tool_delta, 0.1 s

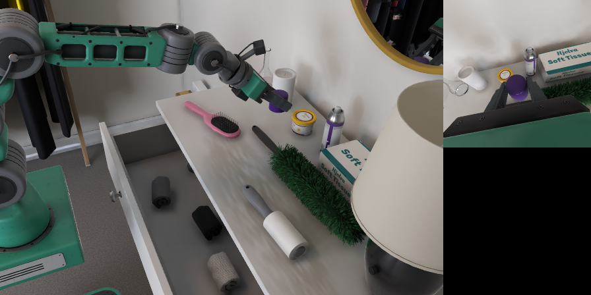R 154 613 934, 70 65 30, 40 0 -92, 45. Camera 967, 1 64 77, 100 -1 0

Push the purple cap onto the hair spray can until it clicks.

R544520529498501502490
